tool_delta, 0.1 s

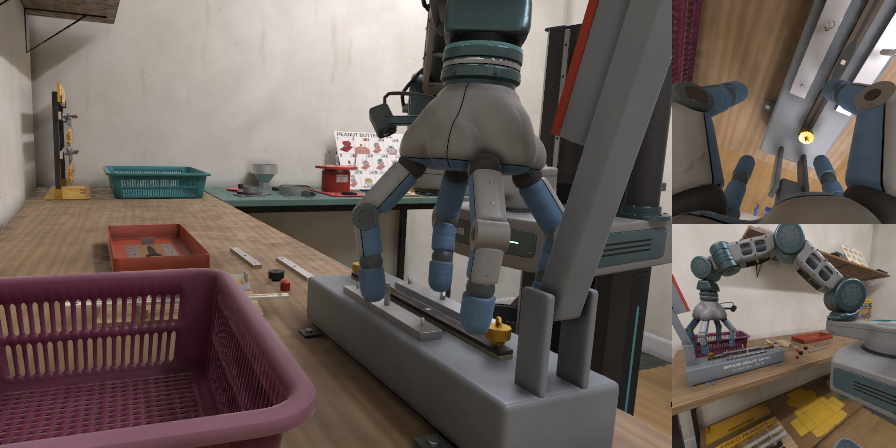R 100 115 433, -6 100 -6, 100 6 -1, 113, tips 0 -64 157, 67 0 158, 0 67 158, -67 0 158. Camera 230, 1 15 99, 100 -3 0

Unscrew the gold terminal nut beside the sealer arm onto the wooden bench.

R506510495499498517480t500512500i489500500m500489500r512500500
